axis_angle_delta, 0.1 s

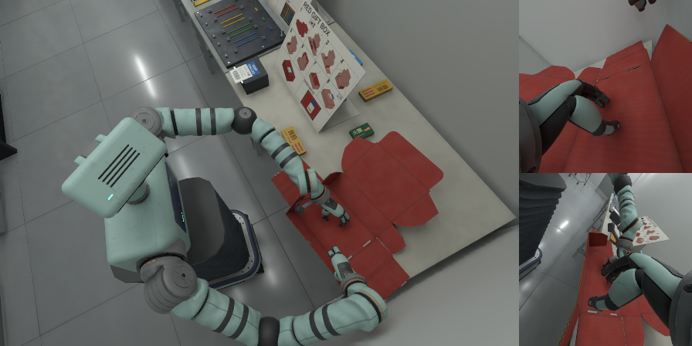R 490 -304 967, 0 10 -100, 10 99 10, 44, tips 13 11 104, 18 68 105, 4 68 105. L 557 -165 868, -4 -26 -96, -78 62 -14, 37, tips 12 -18 104, 18 -67 105, 3 -68 106. Base. Camera 350 -337 1859, 1 40 -92, 95 -29 -11

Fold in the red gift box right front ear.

right position: 0.0 0.1 0.0; rotation: 0.35 0.88 0.33 0.1; gripper: 4.4; thumb: 0.0 -0.1 0.0; index: 0.0 0.0 0.0; middle: 0.0 0.0 0.0
left position: -0.1 0.1 -0.9; rotation: -0.71 -0.68 0.19 0.2; gripper: 5.9; thumb: -0.1 2.2 0.0; index: 0.0 -0.1 0.0; middle: 0.0 0.0 0.0
base: 0.0 0.0 0.0
